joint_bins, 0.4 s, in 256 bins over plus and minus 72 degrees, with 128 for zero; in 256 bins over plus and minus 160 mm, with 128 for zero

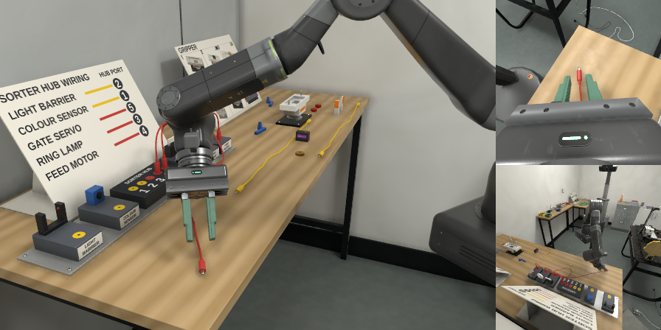R joints -57 63 53 43 78 64, 314 573 55, -63 26 -74, 37 93 1, 28. Torso joints 460. Base. Camera -293 855 465, 78 -49 -39, -53 -85 0

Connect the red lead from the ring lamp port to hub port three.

128 129 127 128 128 129 65 128 128 128 128
